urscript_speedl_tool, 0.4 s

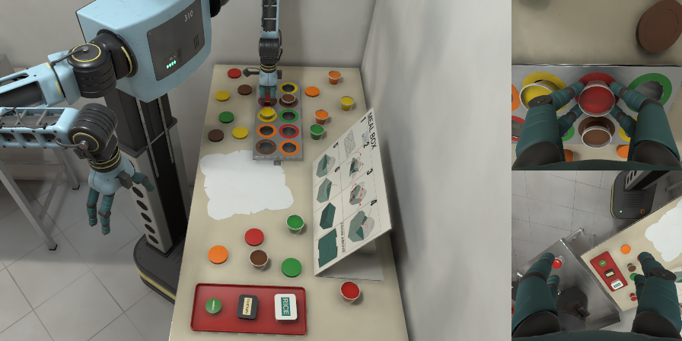R -282 761 550, 0 100 0, 56 0 83, 112, tips 19 -66 131, 19 66 131, -19 66 131, -19 -66 131. L 48 1095 1285, 0 100 0, 4 0 100, 33, tips 19 25 131, 19 -24 130, -19 -26 131, -19 25 131. Base. Camera 1134, 0 76 64, 100 0 0

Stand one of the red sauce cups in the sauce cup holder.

speedl(in_tool([0.000, 0.000, 0.000, 0.00, 0.00, 0.00]), a=5) # right
rq_move(0) # right
set_thumb([0.000, 0.000, 0.000]) # right
set_index([0.000, 0.000, 0.000]) # right
set_middle([0.000, 0.000, 0.000]) # right
set_ring([0.000, 0.000, 0.000]) # right
speedl(in_tool([-0.001, 0.002, -0.016, 0.00, 0.00, 0.00]), a=5) # left
rq_move(141) # left
set_thumb([-0.001, 0.037, 0.002]) # left
set_index([0.000, -0.037, 0.003]) # left
set_middle([0.000, -0.038, 0.003]) # left
set_ring([0.000, 0.042, 0.003]) # left
set_base([0.000, 0.000, 0.000])
